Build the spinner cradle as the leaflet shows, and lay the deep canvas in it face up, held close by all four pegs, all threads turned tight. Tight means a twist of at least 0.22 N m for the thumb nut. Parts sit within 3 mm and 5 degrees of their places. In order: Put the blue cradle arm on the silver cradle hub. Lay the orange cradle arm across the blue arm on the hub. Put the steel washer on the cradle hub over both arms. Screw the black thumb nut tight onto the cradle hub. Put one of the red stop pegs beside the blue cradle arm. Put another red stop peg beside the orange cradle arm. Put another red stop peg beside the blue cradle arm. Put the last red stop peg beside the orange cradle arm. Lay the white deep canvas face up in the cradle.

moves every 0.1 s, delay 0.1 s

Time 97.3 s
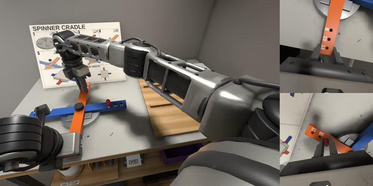C540 R436591362500600500582500442017e500538328 L449597294494594534598500518036e400510239 E460540

hold
R500500500 L500500500
hold
L500500500
hold
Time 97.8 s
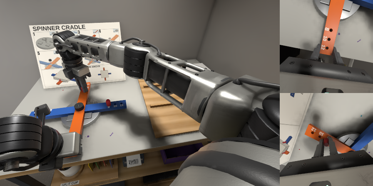C540 R436591362500600500582500442017e500538328 L449597294494594534598500518036e400510239 E460540

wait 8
R500500500500500500523
hold
hold
hold
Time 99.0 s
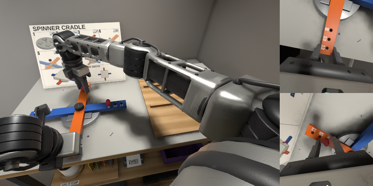C540 R436591362500600500582501442040e500538328 L449597294494594534598500518036e400510239 E460540

R500499500
R500487500
R502473500
R512463499500496500500
R525461498500492499500
